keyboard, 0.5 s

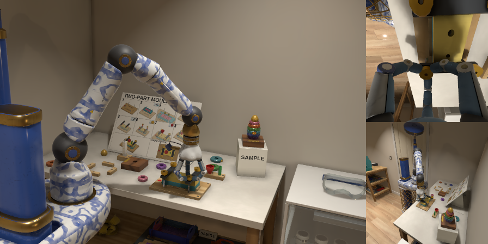R 49 643 1368, 0 100 0, 82 0 58, 20, tips 0 -19 131, 15 6 131, -15 11 132. Base. Camera 708, 1 29 96, 100 -4 0

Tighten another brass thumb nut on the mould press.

> e31 x15 index 0 1 0
